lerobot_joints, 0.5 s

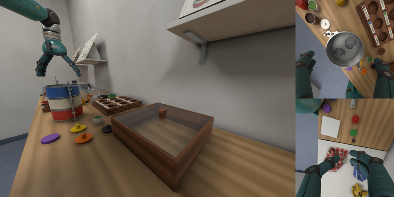R joints 93 97 -51 128 122 -103 45, 290 -296 283, -1 0 -100, 97 24 -1, 24, tips 0 -21 145, 12 20 146, -12 20 147. L joints 63 125 -74 73 -61 87 -69, 211 718 226, 0 0 -100, 83 -56 0, 126, tips 0 82 142, 12 -80 143, -12 -80 143. Torso joints 484. Base. Head 46 14. Camera 173 67 230, 68 70 -25, 72 -70 0
{"right_j1.pos": 92.9, "right_j2.pos": 96.9, "right_j3.pos": -51.5, "right_j4.pos": 128.2, "right_j5.pos": 121.9, "right_j6.pos": -102.5, "right_j7.pos": 45.0, "right_grip.pos": 19, "right_thumb_x.pos": 0.0, "right_thumb_y.pos": -20.9, "right_thumb_z.pos": 145.1, "right_index_x.pos": 11.5, "right_index_y.pos": 19.8, "right_index_z.pos": 146.3, "right_middle_x.pos": -11.5, "right_middle_y.pos": 19.9, "right_middle_z.pos": 146.5, "left_j1.pos": 62.6, "left_j2.pos": 125.1, "left_j3.pos": -73.8, "left_j4.pos": 73.5, "left_j5.pos": -60.6, "left_j6.pos": 86.5, "left_j7.pos": -68.7, "left_grip.pos": 100, "left_thumb_x.pos": 0.0, "left_thumb_y.pos": 81.9, "left_thumb_z.pos": 141.5, "left_index_x.pos": 11.5, "left_index_y.pos": -80.4, "left_index_z.pos": 143.0, "left_middle_x.pos": -11.5, "left_middle_y.pos": -80.4, "left_middle_z.pos": 142.5, "t1.pos": 483.8, "forward.pos": 0.0, "left.pos": 0.0, "turn_left.pos": 0.0, "pan.pos": 45.9, "tilt.pos": 14.3}

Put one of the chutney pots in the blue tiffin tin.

{"right_j1.pos": 93.0, "right_j2.pos": 96.9, "right_j3.pos": -51.4, "right_j4.pos": 128.3, "right_j5.pos": 122.0, "right_j6.pos": -102.6, "right_j7.pos": 45.0, "right_grip.pos": 19, "right_thumb_x.pos": 0.0, "right_thumb_y.pos": -20.6, "right_thumb_z.pos": 145.0, "right_index_x.pos": 11.5, "right_index_y.pos": 20.7, "right_index_z.pos": 146.7, "right_middle_x.pos": -11.5, "right_middle_y.pos": 20.2, "right_middle_z.pos": 146.6, "left_j1.pos": 66.0, "left_j2.pos": 124.9, "left_j3.pos": -75.3, "left_j4.pos": 73.1, "left_j5.pos": -62.1, "left_j6.pos": 87.8, "left_j7.pos": -68.3, "left_grip.pos": 100, "left_thumb_x.pos": 0.0, "left_thumb_y.pos": 81.8, "left_thumb_z.pos": 141.6, "left_index_x.pos": 11.5, "left_index_y.pos": -80.2, "left_index_z.pos": 142.8, "left_middle_x.pos": -11.5, "left_middle_y.pos": -80.0, "left_middle_z.pos": 142.9, "t1.pos": 483.5, "forward.pos": -0.2, "left.pos": -0.1, "turn_left.pos": 0.0, "pan.pos": 45.8, "tilt.pos": 14.3}
